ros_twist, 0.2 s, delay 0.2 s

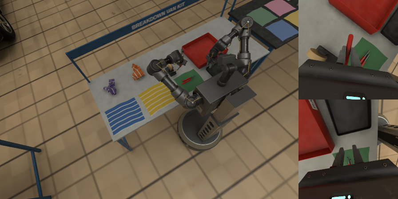R 349 -200 132, 0 0 -100, -100 2 0, 26. L 500 11 162, 24 -48 -85, -90 -43 -1, 15. Base. Camera -282 697 1407, 43 -15 -89, -48 -87 -9

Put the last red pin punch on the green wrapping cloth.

right_twist: {linear: {x: 0.000, y: 0.000, z: 0.000}, angular: {x: 0.00, y: 0.00, z: 0.00}}
right_gripper: {position: 0.026}
left_twist: {linear: {x: -0.135, y: 0.001, z: -0.053}, angular: {x: -0.01, y: -0.03, z: -0.59}}
left_gripper: {position: 0.000}
cmd_vel: {linear: {x: 0.000, y: 0.000}, angular: {z: 0.00}}
